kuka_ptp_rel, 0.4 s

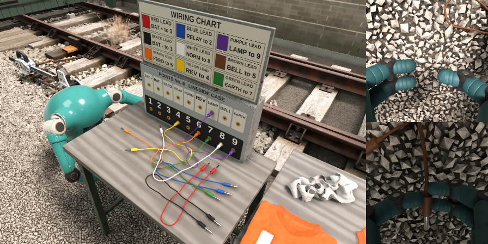R joints 72 28 -63 77 32 -71 80, 449 -56 61, 1 -1 -100, 97 -23 1, 5, tips 0 -12 127, 12 8 130, -12 11 131. L joints 61 66 -63 112 -140 64 -1, 383 252 132, -2 1 -100, 32 -95 -1, 25, tips 0 21 129, 12 -20 130, -12 -20 131. Torso joints 15. Base. Camera 1529 -747 1705, -47 64 -62, 80 60 1

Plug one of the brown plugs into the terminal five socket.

R: PTP_REL {A1 -4.72, A2 14.25, A3 1.70, A4 15.64, A5 2.70, A6 -1.00, A7 0.29}
R: GRIP(0.0)
L: PTP_REL {A1 3.28, A2 -12.52, A3 -2.23, A4 -3.77, A5 -4.74, A6 7.45, A7 4.71}
L: GRIP(25.0)
